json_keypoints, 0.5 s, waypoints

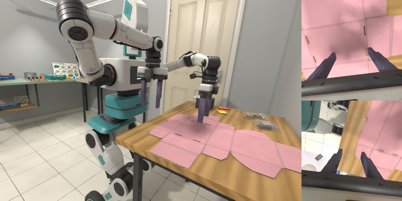R 307 -144 920, 0 -1 -100, 99 14 0, 60. L 513 30 858, -1 0 -100, 2 100 0, 105. Base. Camera 648 -676 1090, -52 82 -24, 83 55 5
{"right": {"points": [307.8, -142.9, 1039.9, 267.5, -149.6, 920.1, 347.2, -138.4, 919.7]}, "left": {"points": [513.9, 30.6, 977.6, 514.0, 92.9, 857.5, 511.6, -32.0, 857.7]}, "base": [0.0, 0.0, 0.000]}

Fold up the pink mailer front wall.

{"right": {"points": [299.5, -66.2, 978.2, 289.6, -66.2, 858.2, 309.8, -65.7, 858.2]}, "left": {"points": [526.8, 19.2, 932.0, 527.3, 81.6, 811.9, 524.8, -43.4, 812.0]}}
